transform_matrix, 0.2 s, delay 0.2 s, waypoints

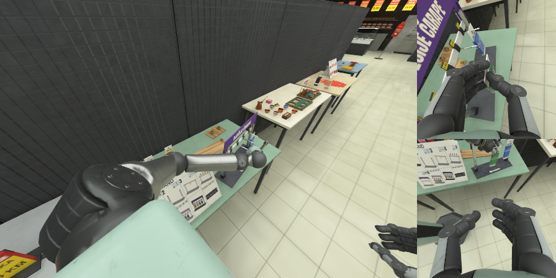R 472 -189 480, 31 65 -69, 94 -33 11, 21, tips 0 -20 145, 23 18 147, 0 18 146, -23 18 147. L 731 255 282, 74 32 -59, 10 -92 -37, 0, tips 0 7 144, 23 -3 144, 0 -7 147, -23 -5 145. Base. Head 44 41. Camera 116 57 891, 55 52 -66, 69 -72 0
right matrix: 0.159 0.938 0.309 0.472 0.680 -0.331 0.654 -0.189 0.715 0.106 -0.691 0.480; gripper: 0.021; thumb: 0.000 -0.020 0.145; index: 0.023 0.018 0.147; middle: 0.000 0.018 0.146; ring: -0.023 0.018 0.147
left matrix: 0.662 0.100 0.743 0.731 -0.219 -0.922 0.320 0.255 0.717 -0.374 -0.588 0.282; gripper: 0.000; thumb: 0.000 0.007 0.144; index: 0.023 -0.003 0.144; middle: 0.000 -0.007 0.147; ring: -0.023 -0.005 0.145
base: 0.000 0.000 0.000
head: 0.762 0.713

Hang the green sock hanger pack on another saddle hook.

right matrix: 0.159 0.938 0.308 0.472 0.680 -0.330 0.654 -0.189 0.715 0.106 -0.691 0.480; gripper: 0.022; index: 0.023 0.019 0.147; middle: 0.000 0.019 0.147; ring: -0.023 0.019 0.147
left matrix: 0.667 0.159 0.728 0.793 -0.208 -0.899 0.386 0.276 0.716 -0.409 -0.566 0.254; thumb: 0.000 -0.001 0.141; index: 0.023 -0.004 0.145; middle: 0.000 0.004 0.142; ring: -0.023 -0.003 0.144
